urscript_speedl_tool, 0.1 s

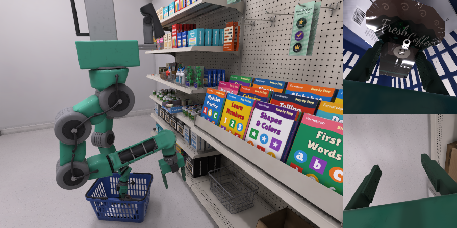R -1 597 770, 13 99 6, 92 -14 36, 83. L -407 1021 1126, -20 97 -11, 37 -3 -93, 69. Base. Camera 1137, -1 30 95, 100 3 0

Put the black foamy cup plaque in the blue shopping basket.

speedl(in_tool([0.000, 0.000, 0.000, 0.00, 0.00, 0.00]), a=5) # right
rq_move(51) # right
speedl(in_tool([0.025, -0.003, 0.103, 0.00, 0.00, 0.00]), a=5) # left
rq_move(115) # left
set_base([0.000, 0.000, 0.00])
